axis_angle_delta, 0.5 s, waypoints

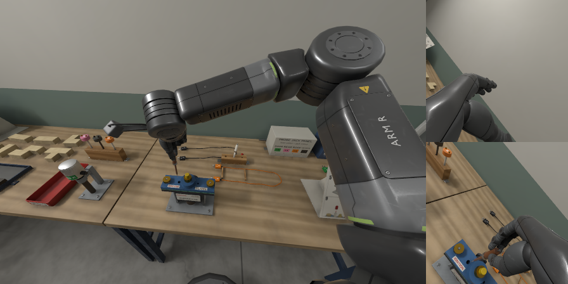R 440 18 1103, 0 0 -100, 100 -1 0, 5, tips 15 36 124, 23 54 125, 6 56 126, -10 43 55, -22 42 51. L 333 185 1447, 70 -70 -8, -70 -68 -19, 96, tips 15 12 123, 21 -106 124, 4 -106 125, -13 -107 122, -28 -104 102. Base. Head -15 38. Camera 84 -21 1428, 75 -21 -63, -26 -97 1

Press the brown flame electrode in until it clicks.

right position: -1.9 -5.2 2.5; rotation: 0.05 0.02 -1.00 12.7; gripper: 0.0; thumb: 0.0 1.3 -0.4; index: -0.1 -0.6 -0.3; middle: 0.0 -0.8 -0.4; ring: 0.0 -0.1 0.0; little: 0.1 -0.1 0.1
left position: 0.0 -0.1 0.1; rotation: 0.78 -0.50 0.38 0.2
base: 0.0 0.0 0.0
